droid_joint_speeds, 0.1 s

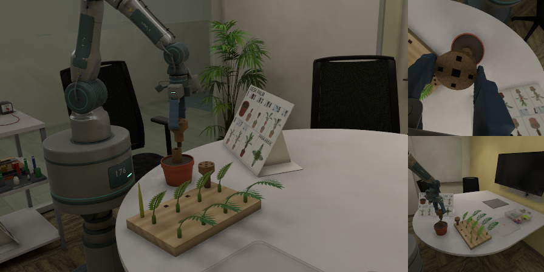R joints -11 8 128 0 44 -2, 407 72 223, -1 0 -100, -22 98 0, 73. Torso joints 145. Base. Camera 1189 -1202 652, -45 84 -31, 89 46 -5

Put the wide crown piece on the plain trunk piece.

[0.00, -0.04, 0.14, 0.00, -0.09, 0.00, 0.29, 0.000, 0.000, 0.000, 0.00]
